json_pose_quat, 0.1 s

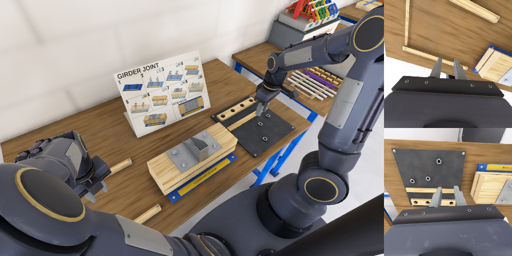R 389 -343 175, 0 0 -100, -21 98 0, 30. L 376 325 172, 0 0 -100, 35 -94 0, 29. Base. Camera 33 234 760, 54 -36 -76, -52 -85 3
{"right": {"position": [0.389, -0.343, 0.175], "rotation": [0.001, -0.104, 0.995, 0.002], "gripper": 0.030}, "left": {"position": [0.376, 0.325, 0.172], "rotation": [0.002, 0.984, 0.175, -0.001], "gripper": 0.029}, "base": [0.000, 0.000, 0.000]}

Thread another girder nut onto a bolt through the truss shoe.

{"right": {"position": [0.356, -0.376, 0.131], "rotation": [-0.002, -0.275, 0.961, -0.001]}, "left": {"position": [0.376, 0.326, 0.171], "rotation": [0.001, 0.984, 0.175, 0.000]}}
